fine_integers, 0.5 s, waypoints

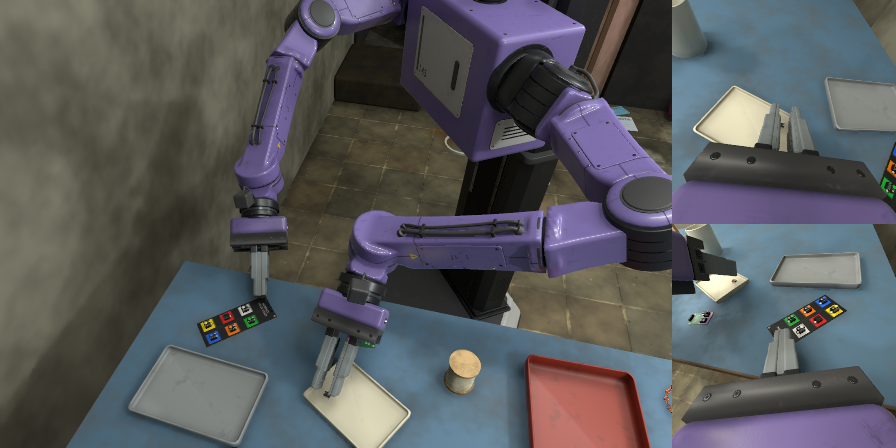R 570 262 19, 24 84 -48, 96 -27 0, 0. L 521 470 40, 57 59 -58, 72 -69 0, 15. Camera 626 795 675, -24 -68 -69, -94 33 1
57023,26243,1926,-18103,-13790,-10755,0,52069,47034,4000,-23046,-9888,-11982,1531

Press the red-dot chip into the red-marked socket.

57019,26256,1534,-18165,-13827,-10674,0,52157,47101,2571,-22983,-9974,-11938,1556
